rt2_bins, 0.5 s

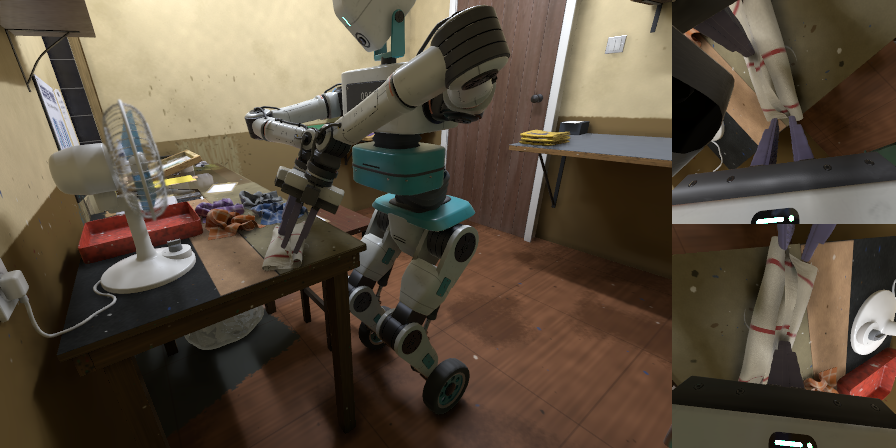R 421 -39 789, 41 -16 -90, 84 -32 44, 0. L 459 106 810, 39 -22 -90, -69 57 -44, 20. Base. Camera 714 744 1134, -47 -79 -38, -84 53 -6

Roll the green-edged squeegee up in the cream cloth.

0 128 128 128 128 128 128 255 136 124 138 113 185 129 216 128 128 128
